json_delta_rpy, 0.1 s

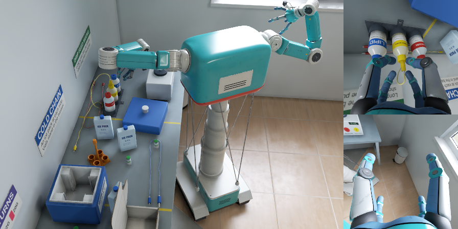R 178 -438 411, 67 33 -67, 18 -94 -29, 126, tips 0 -73 123, 72 0 123, 0 72 123, -72 0 123. L 296 487 188, 4 59 -81, -87 -38 -32, 34, tips 0 23 123, 23 0 123, 0 -24 124, -24 0 123. Base. Camera -1317 828 1485, 66 -27 -70, -37 -93 0

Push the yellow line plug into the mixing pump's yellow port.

{"left": {"position": {"x": 1.0, "y": -2.4, "z": 7.0}, "rotation": {"roll": -0.9, "pitch": 2.6, "yaw": -3.1}}}
